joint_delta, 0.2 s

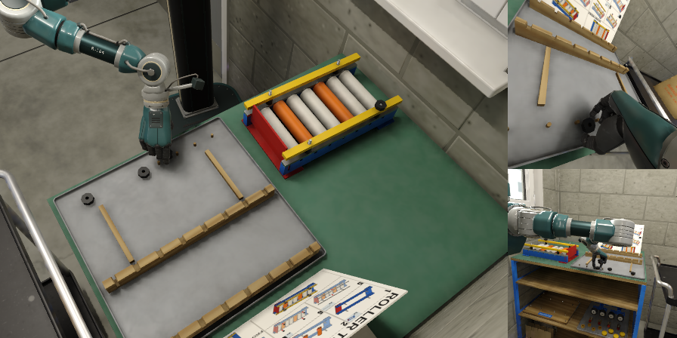R joints 87 71 -105 123 40 -70 89, 493 -272 26, 1 1 -100, 92 -40 0, 22, tips 15 21 124, 16 72 126, 6 43 74, -10 40 66, -21 39 60. Torso joints 639. Base. Camera 1144 -377 1013, -45 25 -86, 41 91 5

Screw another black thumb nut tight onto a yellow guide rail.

R494498499498493504505489t500510500i500495500m500500499r500500500l500500500 B500500500
